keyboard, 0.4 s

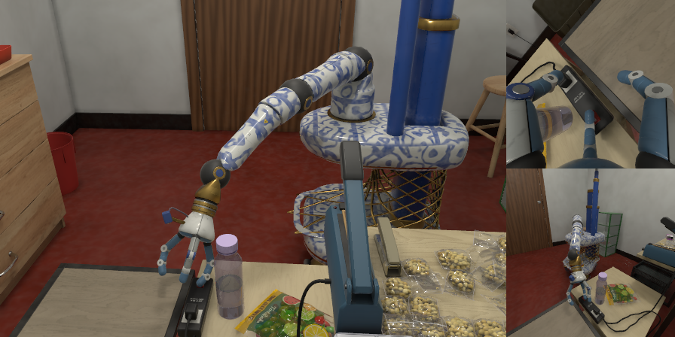R -181 739 867, -30 71 -64, -20 61 77, 88, tips 0 -53 147, 46 26 147, -44 23 146. Camera 813, -1 47 88, 100 2 0

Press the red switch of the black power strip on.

> d1 r30 x25 thumb 0 14 0 index -11 -7 0 middle 14 -10 0
